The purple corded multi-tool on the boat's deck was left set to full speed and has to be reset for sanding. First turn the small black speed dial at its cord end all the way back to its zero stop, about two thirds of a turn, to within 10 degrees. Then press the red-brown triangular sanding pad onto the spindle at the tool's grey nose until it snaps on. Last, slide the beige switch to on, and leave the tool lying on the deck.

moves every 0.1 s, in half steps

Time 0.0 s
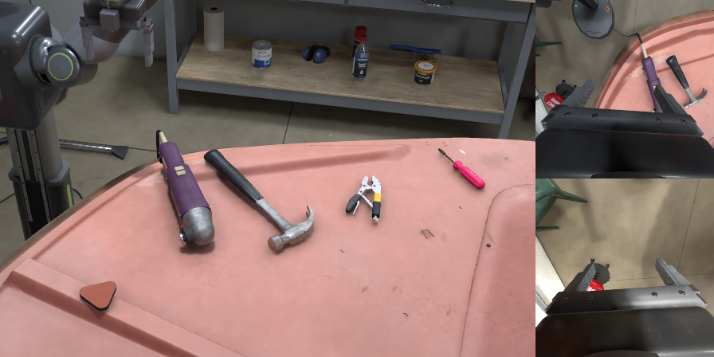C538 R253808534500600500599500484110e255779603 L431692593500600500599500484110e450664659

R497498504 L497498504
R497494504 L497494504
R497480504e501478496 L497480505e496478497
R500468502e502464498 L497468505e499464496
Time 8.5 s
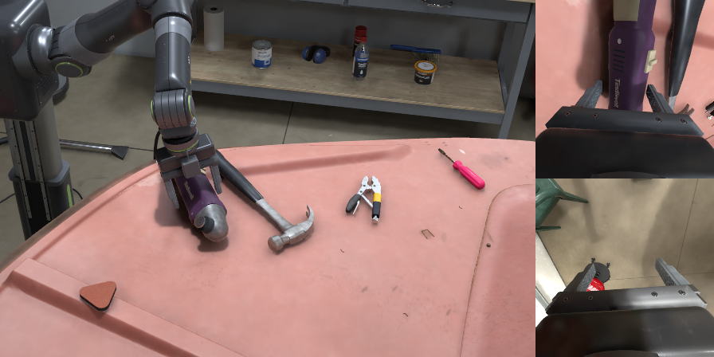C538 R253801534500600500599500484110e255773603 L471747554521598503592479533080e451667621

hold
L499498506
hold
L499498506500502500460
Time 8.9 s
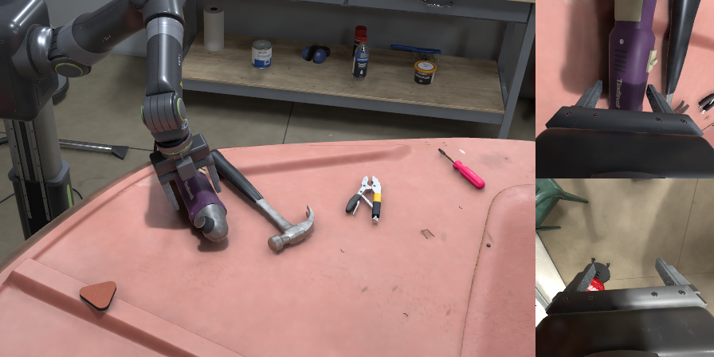C538 R253801534500600500599500484110e255773603 L471747553526597505591474533080e449666619

L497496505500500500460
L497496505500500500460
hold
L495498505500500502460
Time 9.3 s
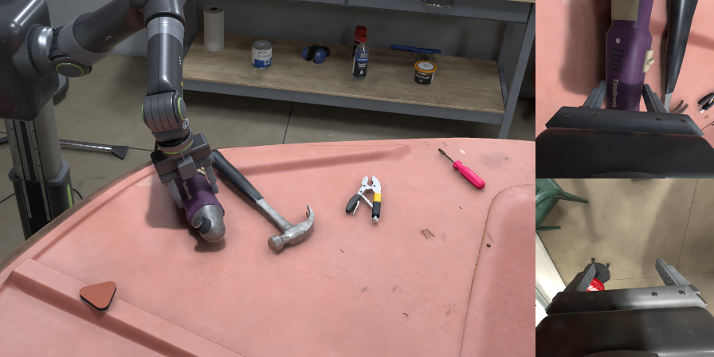C538 R253801534500600500599500484110e255773603 L472747554526596505591474532064e449666619

L495498505500500500490
L497498505496500507490
L499498506492500521490
L501496506488498528500
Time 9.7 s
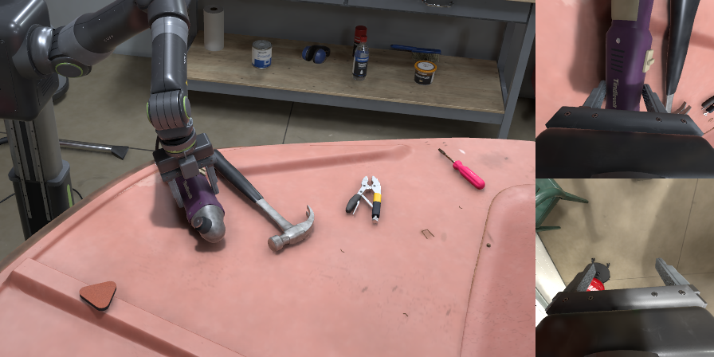C538 R253801534500600500599500484110e255773603 L472747554520598503593480532064e452668622

L501496506488498530500
L501496506488498530500
L501496506488498530500
L501498506488500530500
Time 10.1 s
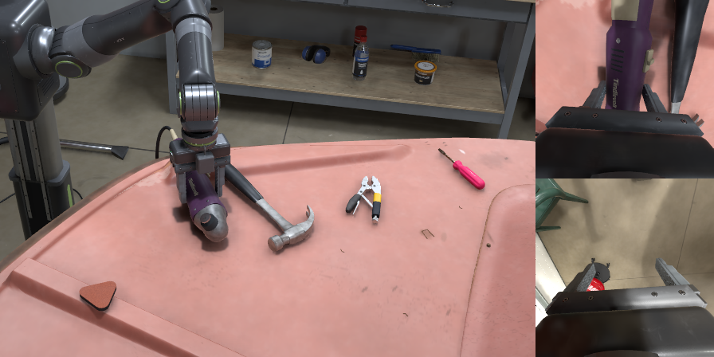C538 R253801534500600500599500484110e254773603 L473747554497600495594505534064e460675628

L499498506488500530500
L500498508488500530500
L500498508488498530500
L500498508490498529500
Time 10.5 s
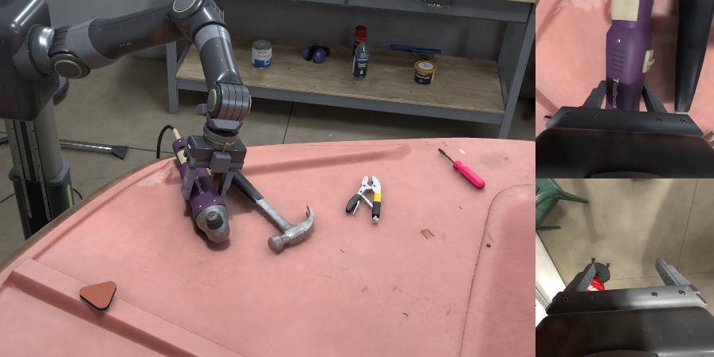C538 R253801534500600500599500484110e254772603 L474747554473595487590530532064e467683632

L500498508490498529500
L498498508492500521515
hold
L496496507498500500500
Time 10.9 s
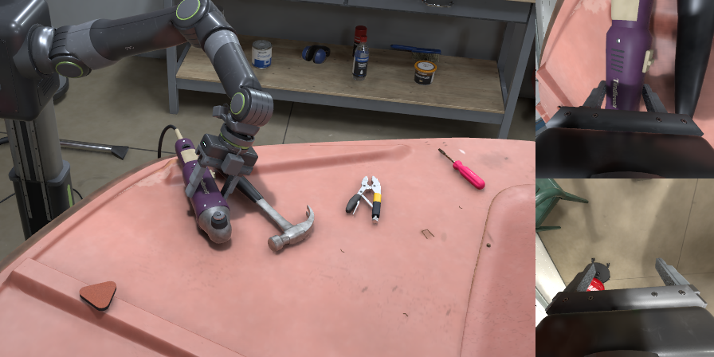C538 R253801534500600500599500484110e254772603 L475747554458589482584545531069e467685631

hold
hold
hold
hold
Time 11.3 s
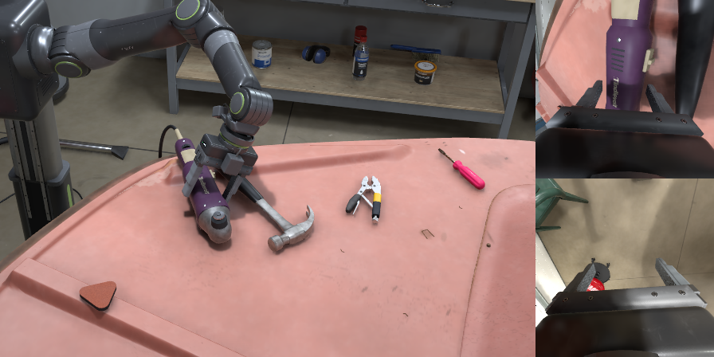C538 R253801534500600500599500484110e254772603 L475747554459589481584545531079e467686631

hold
hold
hold
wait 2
L505468517
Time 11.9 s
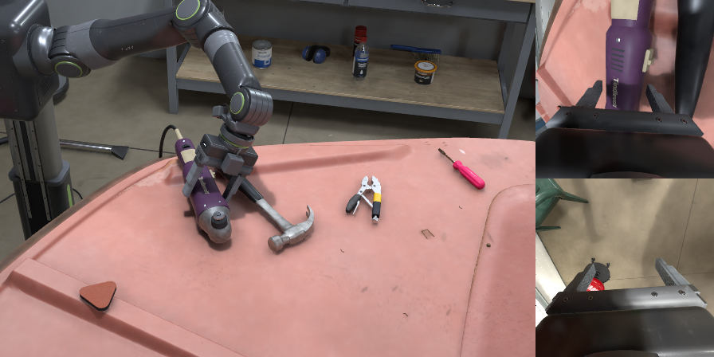C538 R253801534500600500599500484110e255772603 L475747554459589481584545531079e467686631

L515440525502500502503
L515424525
L508422520500502500460
L493448523503516496460
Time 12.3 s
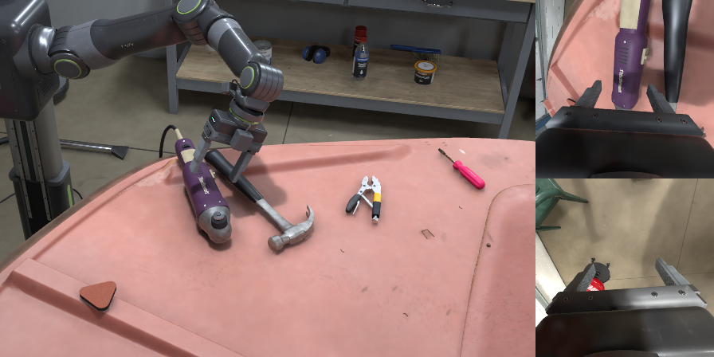C538 R253801534500600500599500484110e254772603 L479733557458589482583546531082e467684633

L482480531509530496460
L477498534511534496460
L479498535509536496460
L482496537509536496460
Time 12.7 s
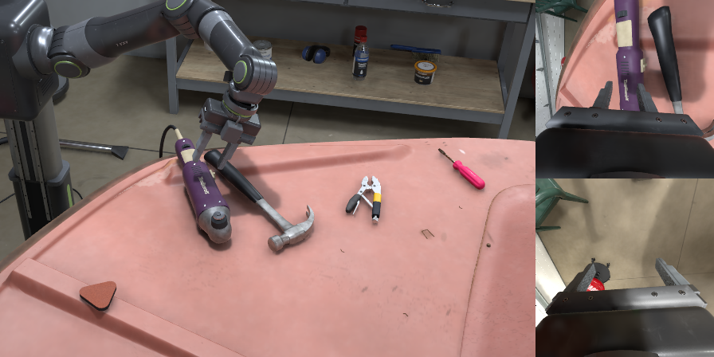C538 R253801534500600500599500484110e254772603 L475730562458591498590542512042e463679629

L482496537511536496460
L481496535511536496460
L479496533509534494464
L481496533509534494500
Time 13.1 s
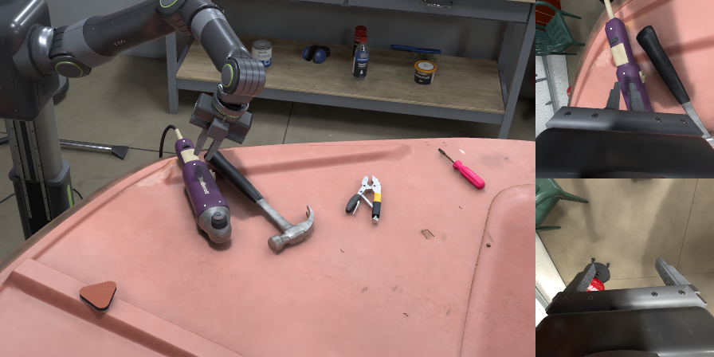C538 R253801534500600500599500484110e255773603 L473730568463592514592539493014e461676627

L483496535509536496500
L483496533511536496500
L483496533511534496500
L484496531509534496500
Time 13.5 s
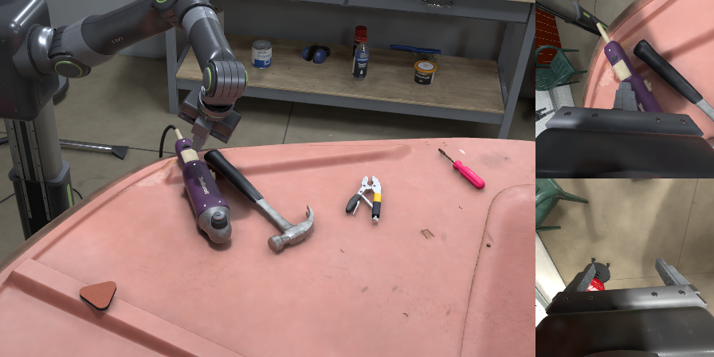C538 R253801534500600500599500484110e255773603 L469730575473591532588537468000e459673627

L486494532509536496500
L486494532509536496500
L484494531509534496500
L484494531511534496500
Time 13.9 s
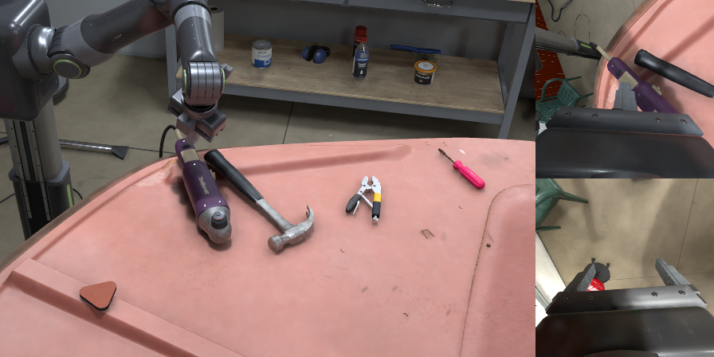C538 R253801534500600500599500484110e255773603 L466729580487589543577537448000e458671629

L486496530511534494500
L486496528509536494500
L486494528509536496500
L488494530509534496500
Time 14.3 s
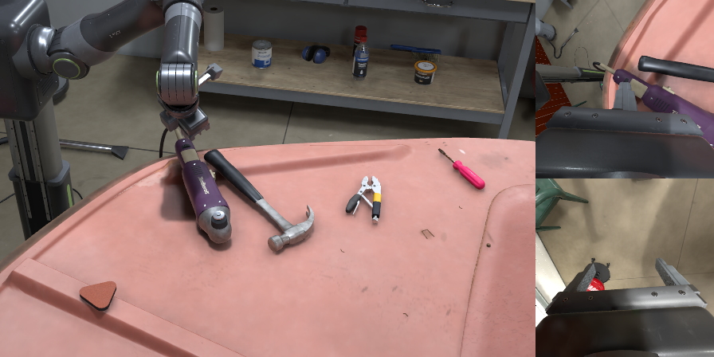C538 R253801534500600500599500484110e255772603 L464728585504586552562539432000e457670630

L488494528509534496500
L489496524509528498500
L492496519507520497500
L493496513504512499500
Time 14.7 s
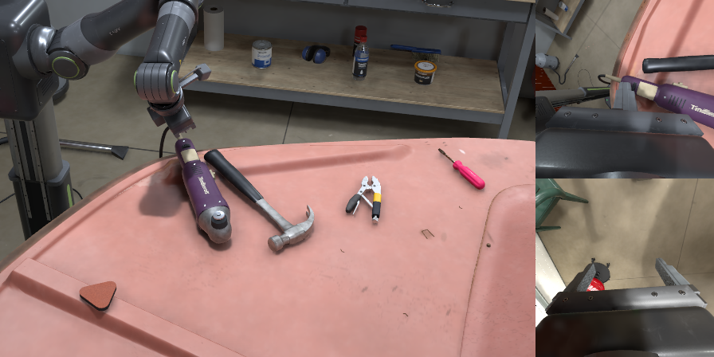C538 R253801534500600500599500484110e255772603 L462728589516582554549541423000e458669632

L496496509502506500500
L496498507500502500500
hold
hold
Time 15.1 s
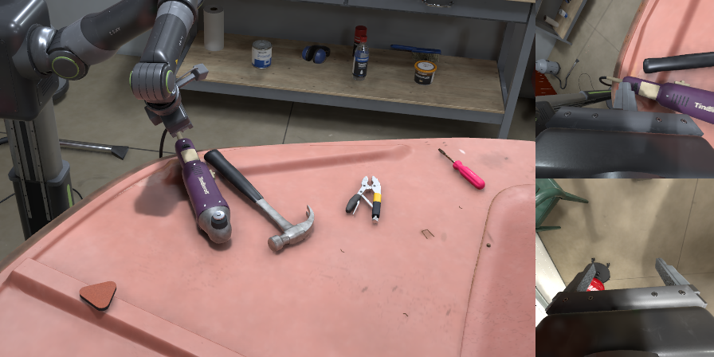C538 R253801534500600500599500484110e255772603 L462728590519582555545542421000e458669632

L499498506500500500500
hold
L501506506
L505520507
L509530508500502498500
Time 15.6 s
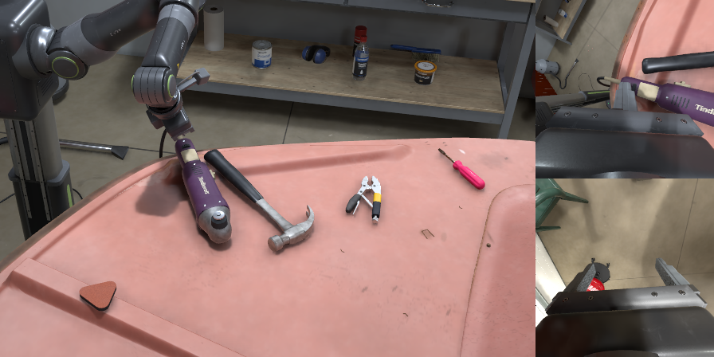C538 R253801534500600500599500484110e255772603 L463731590519581555545542421000e459670632

L511532508
L504528509500500498500
L498520508
L493512505
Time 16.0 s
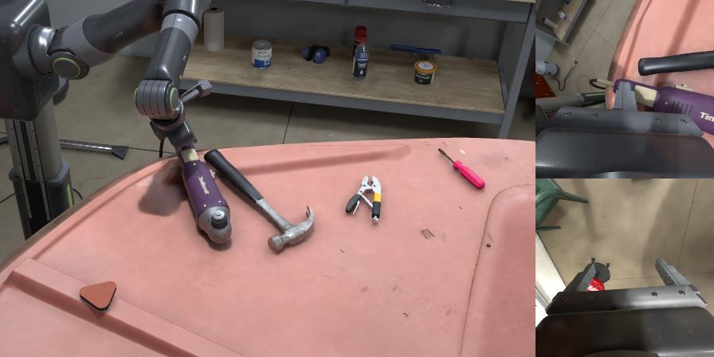C538 R253801534500600500599500484110e255772603 L464737590521581555545542422000e460672631

L485506501
L484506501
L489506504
hold
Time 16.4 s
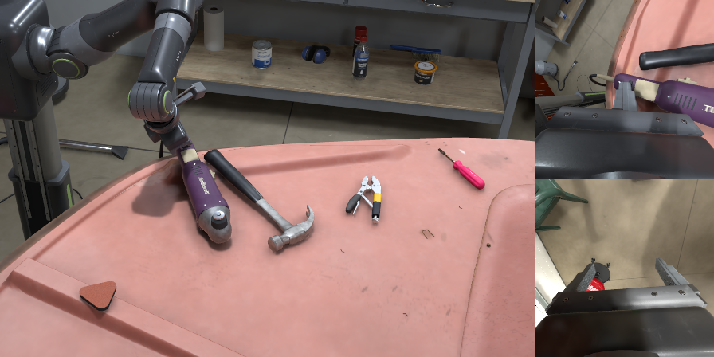C538 R252801534500600500599500484110e255772603 L461738589521581555546542421000e457670629

hold
hold
L501500506
hold
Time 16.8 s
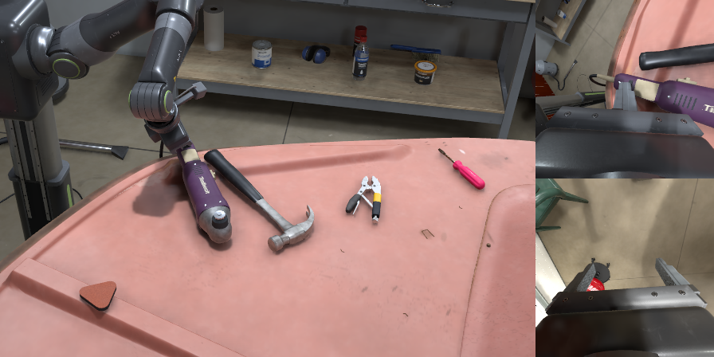C538 R253801534500600500599500484110e255773603 L461738589521581555545542421000e457670629

L497502505
L491504504
L487506504
L487506502
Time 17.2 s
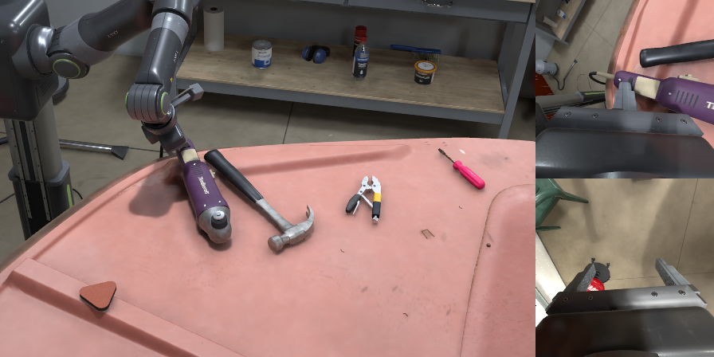C538 R253801534500600500599500484110e255773603 L460738589521581555546542421000e456668628

L487502502
L485492501
L499480506
L528472514
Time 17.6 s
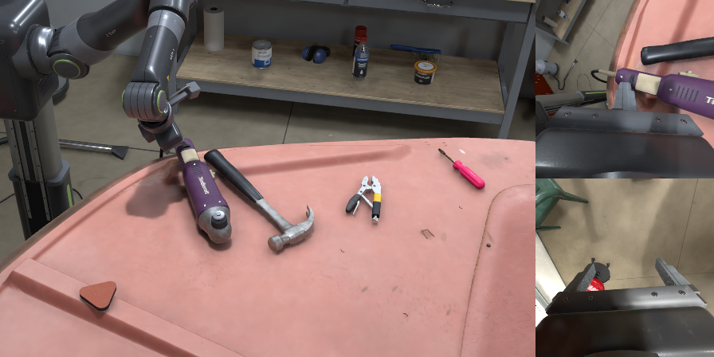C538 R253801534500600500599500484110e255773603 L459737588521581555545542421000e454667628

L537478520
L523496517
L508506510
L497510505
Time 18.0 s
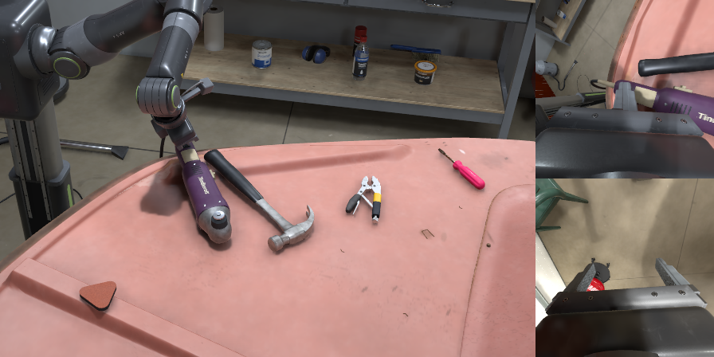C538 R253801534500600500599500484110e255773603 L465736590520581555545542421000e460672632

L487510504
L480508500
L478510500
L478510500
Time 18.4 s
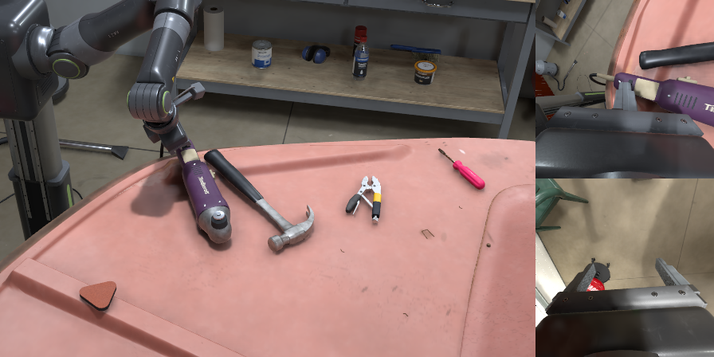C538 R252801534500600500599500484110e254772603 L460738589521581555546542421000e457669629

L480504500
L484494501
L499482506
L528472514
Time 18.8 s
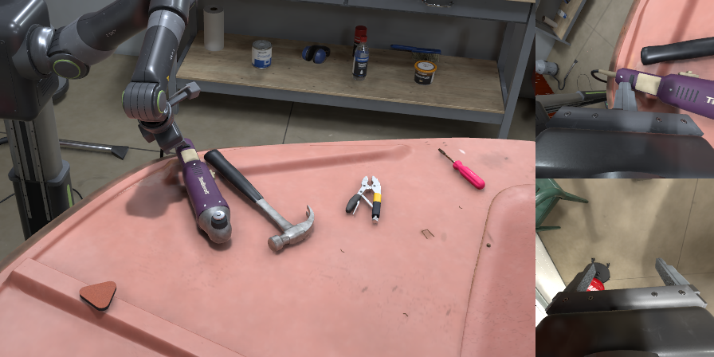C538 R253801534500600500599500484110e255773603 L459736589521581555545542421000e454667628

L537478520
L525496517
L508506510
L497510505
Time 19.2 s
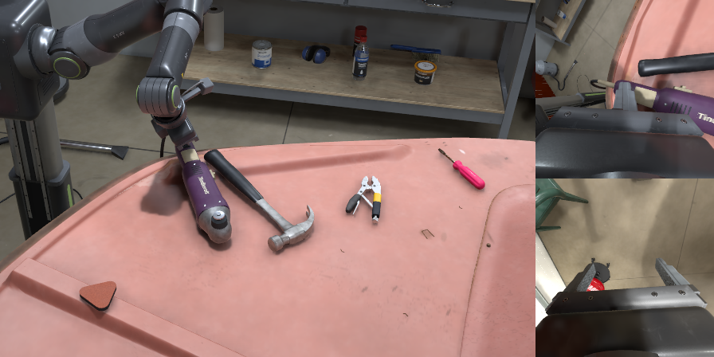C538 R253801534500600500599500484110e255773603 L465736590520581555545542421000e460673632

L487508504
L485506501
L487506502
L491506504
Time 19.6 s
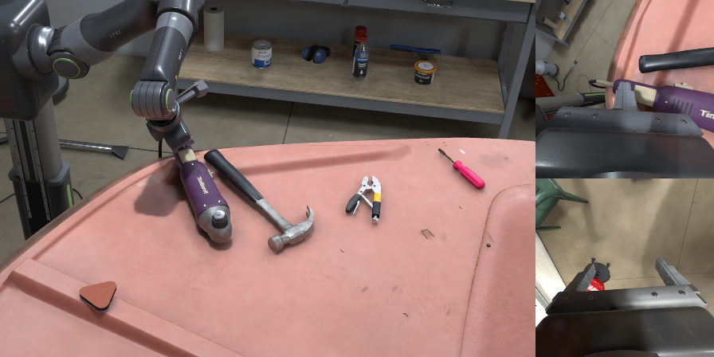C538 R253801534500600500599500484110e255772603 L462737590521581555546542421000e458670630

hold
L495504505
hold
hold
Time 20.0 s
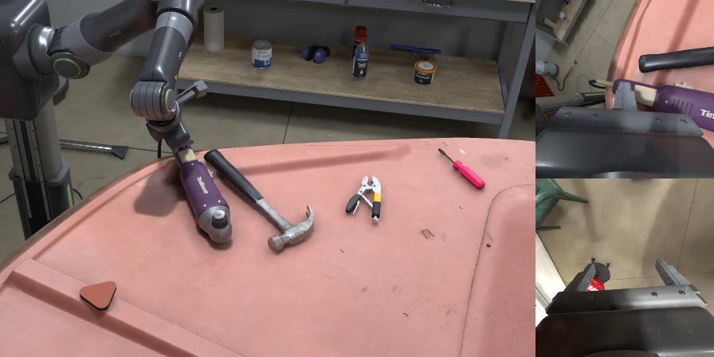C538 R253801534500600500599500484110e255772603 L462737590521581555546542421000e457670629

hold
hold
L491496502
L485486501500500502540
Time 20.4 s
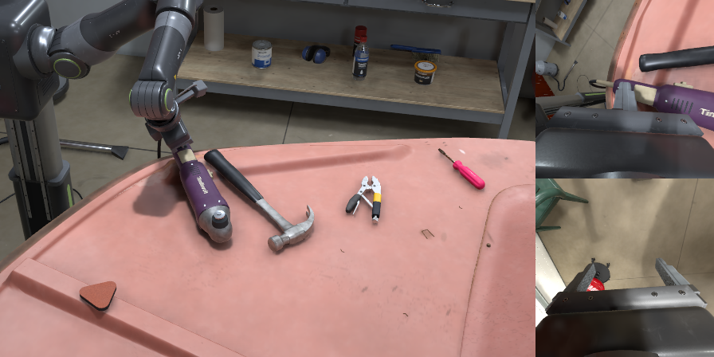C538 R253801534500600500599500484110e255772603 L462736589521581555546542421000e457669629

L472464497498500502540
L464444495498500500540
L474458499500500500540
L489484504500500502540
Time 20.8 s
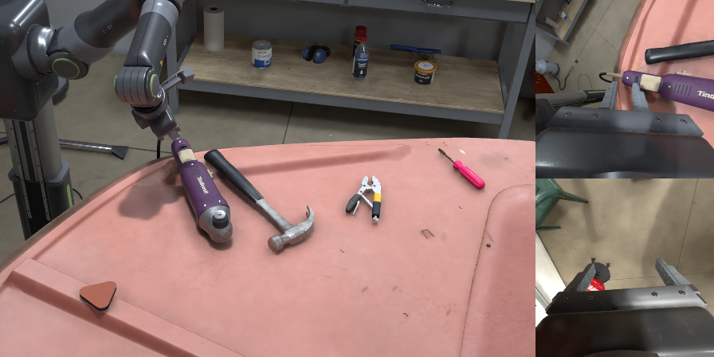C538 R252801534500600500599500484110e255772603 L456728588521581555545542421026e451663629

L501498506500500502540
L503500505500500500540
hold
hold
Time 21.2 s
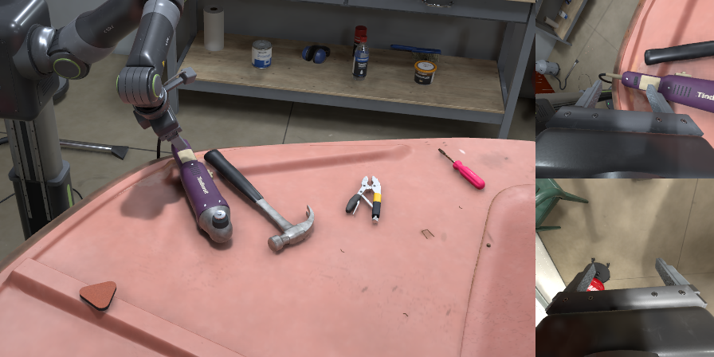C538 R253801534500600500599500484110e255773603 L457729588521581555545542421080e451663629

hold
hold
L499498506
hold
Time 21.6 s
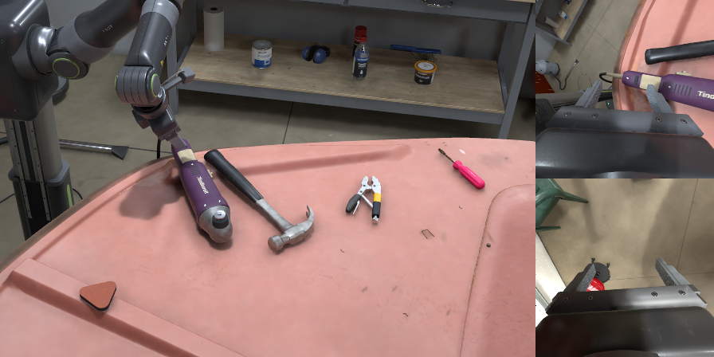C538 R253801534500600500599500484110e255773603 L456728588521581555545542421080e451663629

L502498502496498499500
L507496495488494498500
L515494485478486496500
L523492476468480496500
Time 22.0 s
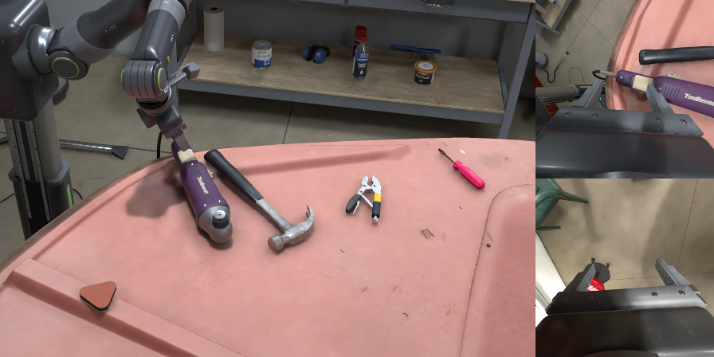C538 R253801534500600500599500484110e255773603 L459728584519587546552531420080e454665631

L529490467460472496500
L535490458453466499500
L536490450449460502500
L536490444448454506500
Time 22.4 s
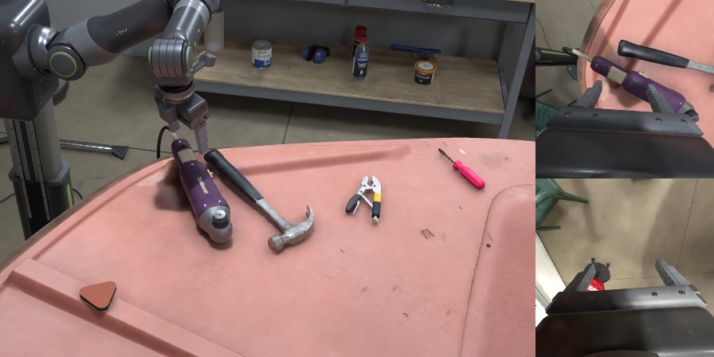C538 R253801534500600500599500484110e255773603 L467726573509598516573504432080e464676637

L531490437449452510500
L525490434453452513500
L519488434456452518500e527574487
L510488439461456521500e525584476
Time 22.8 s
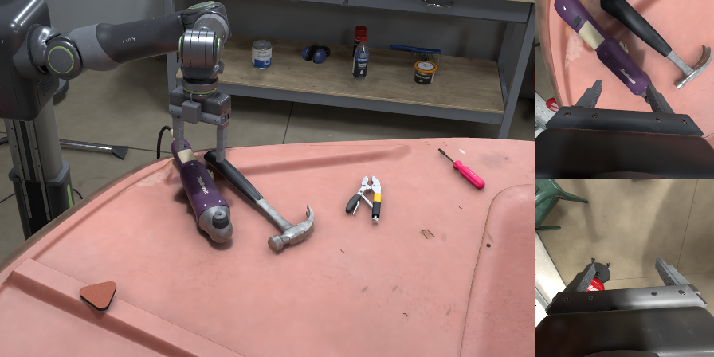C538 R253801534500600500599500484110e255772603 L472724559499599486591495459080e471691637

L505492444467464520500e514570470
L500492451474470519500e508556469
L495492462480476517500
L494494478487484512500
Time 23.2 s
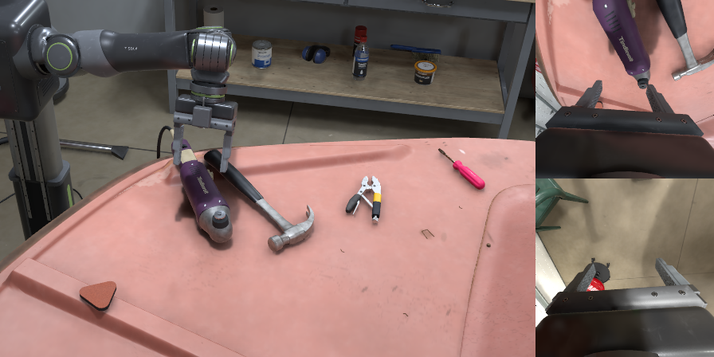C538 R253801534500600500599500484110e254773603 L473722545490593464599505484080e473702632

L493496493
L495498503498498502500
hold
hold
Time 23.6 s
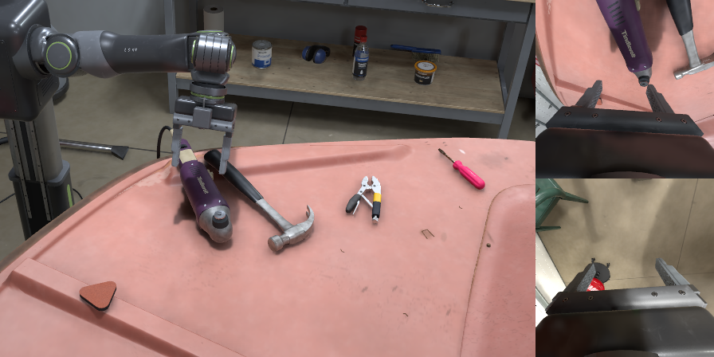C538 R253801534500600500599500484110e254773603 L473721544489592463599506486080e473704630

hold
hold
L498500508
L498502510
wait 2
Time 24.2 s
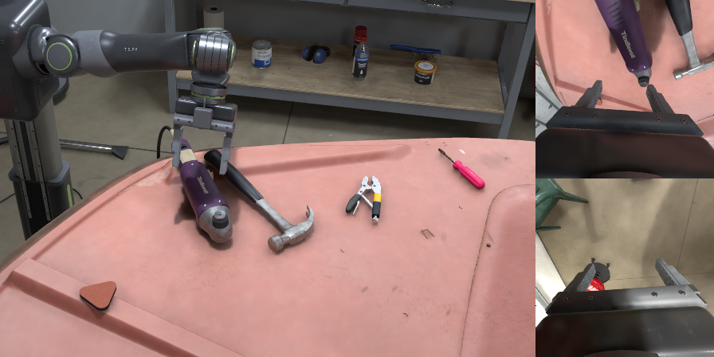C538 R253801534500600500599500484110e254773603 L473722544489592463599506486080e473703631

hold
hold
L502494488498492500500
L507488465496482501500
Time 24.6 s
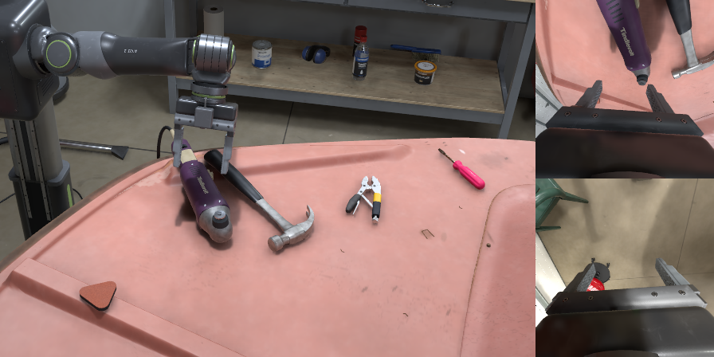C538 R253801534500600500599500484110e255773603 L474721542490592461599506490080e473706628

L506486450496480501500
L504490440498476502500
L499494431498470502500
L494498425496466501500
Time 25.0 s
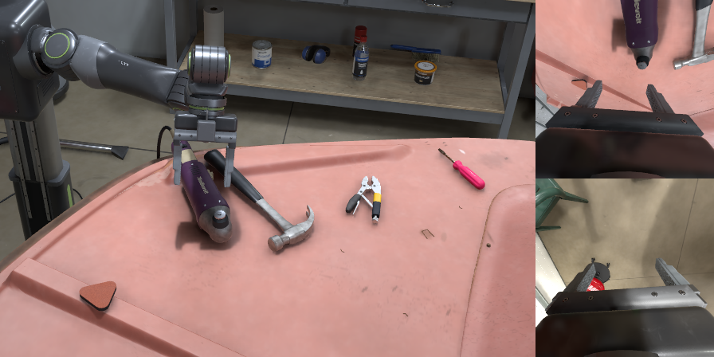C538 R253801534500600500599500484110e255773603 L475719527496591458599509510080e466717607

L488502426498464502500
L482506427498464502500
L474510426498464502500
L463514428500466500500
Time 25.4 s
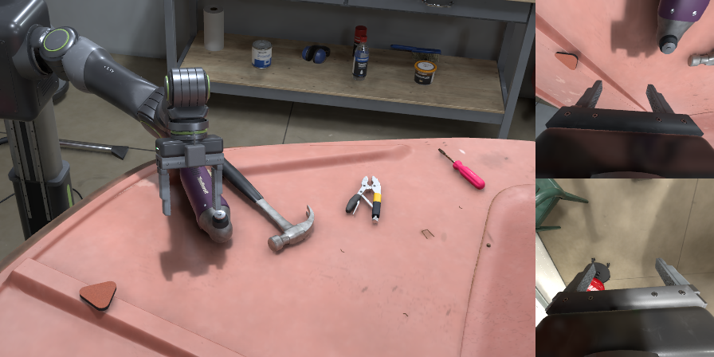C538 R253801534500600500599500484110e254773603 L472721512504590457594511533080e453718590

L452518431502466498500
L443520436501466496500
L434522440499466494500
L427524449500468492500
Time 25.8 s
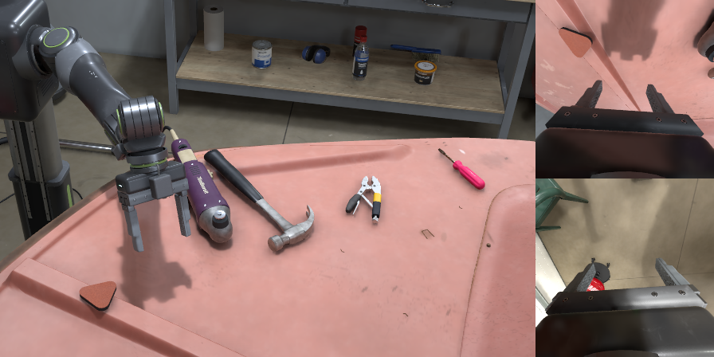C538 R253801534500600500599500484110e255773603 L459727495518591462581508558080e437719577

L421522458500470490500
L417524467498472489500
L413524475496476487500
L425524485496480487500
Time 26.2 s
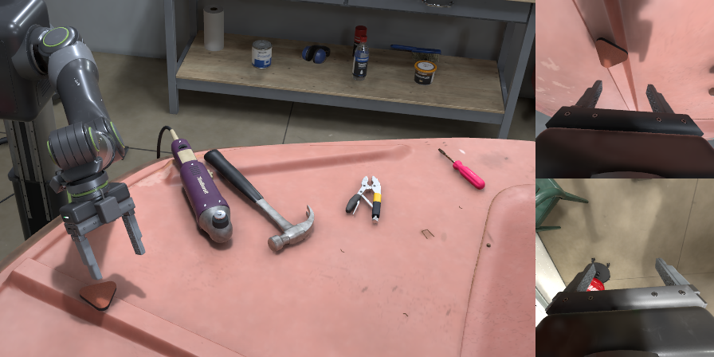C538 R253801534500600500599500484110e255773603 L441732487533588466568502573080e420724569

L442520495496486489500
L463514501497492493500
L479508502496496497500
L491504504
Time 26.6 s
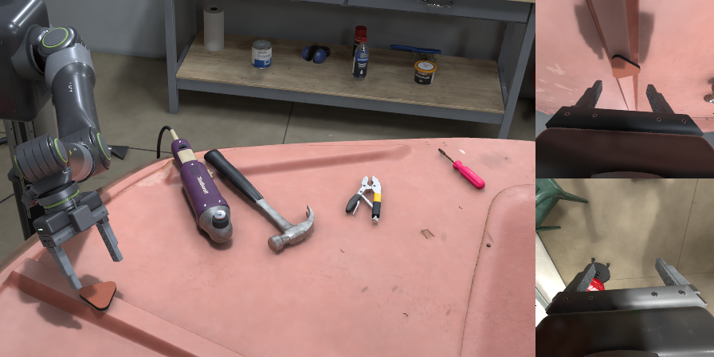C538 R253801534500600500599500484110e255773603 L434736487539586466564501577080e414729567

L497502504500500500500
hold
hold
L497496505
